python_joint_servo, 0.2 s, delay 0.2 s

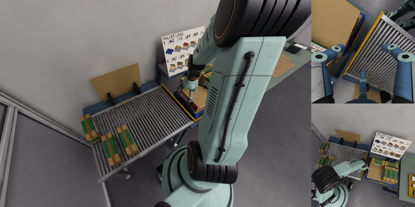R joints 36 18 120 0 35 -126, 328 -260 182, 0 -7 -100, -1 100 -7, 98, tips 0 -57 147, 50 28 147, -49 28 147. Torso joints 306. Base. Head -31 55. Camera 32 173 748, 49 -30 -82, -52 -85 0
arm.servo_j([0.627, 0.316, 2.095, -0.006, 0.607, -2.202])
arm.gripper.move(0.098)
arm.move_thumb(0.000, -0.057, 0.147)
arm.move_index(0.050, 0.028, 0.147)
arm.move_middle(-0.049, 0.028, 0.147)
torso.move(0.306)
base.move(0.000, 0.000, 0.000)
head.move(-0.547, 0.959)

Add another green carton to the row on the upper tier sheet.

arm.servo_j([0.368, 0.222, 2.300, -0.016, 0.508, -1.935])
arm.move_index(0.049, 0.028, 0.147)
arm.move_middle(-0.049, 0.029, 0.147)
